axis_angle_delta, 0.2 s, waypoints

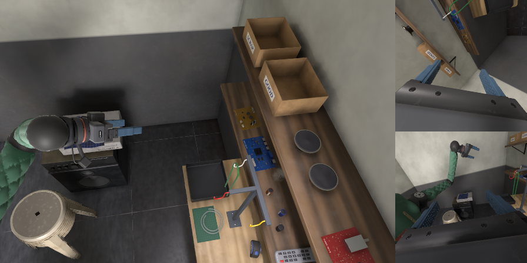R 563 -80 1301, -16 98 -7, 99 16 -3, 110. L 635 607 1376, 83 30 -48, -54 65 -53, 92. Camera 727 178 2018, 14 51 -85, 98 -17 6

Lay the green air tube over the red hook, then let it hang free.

right position: -0.1 -0.1 0.1; rotation: 0.59 -0.76 -0.29 0.1
left position: 5.1 0.1 -4.0; rotation: -0.93 0.23 0.27 16.6; gripper: 8.6
